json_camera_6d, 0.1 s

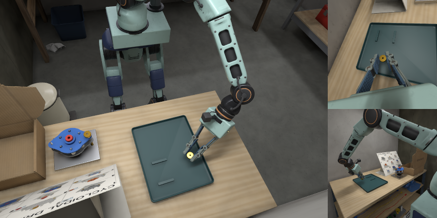R 102 161 795, -51 77 39, -67 -64 37, 23. Base. Camera 806, 8 -55 -83
{"arm": {"position": [0.102, 0.161, 0.795], "rotation": [-0.533, 0.068, -0.844, -0.672, -0.640, 0.372], "gripper": 0.023}, "base": [0.000, 0.000, 0.000]}

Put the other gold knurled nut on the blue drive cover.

{"arm": {"position": [0.050, 0.151, 0.784], "rotation": [-0.611, 0.168, -0.774, -0.658, -0.652, 0.377], "gripper": 0.000}, "base": [0.000, 0.000, 0.000]}
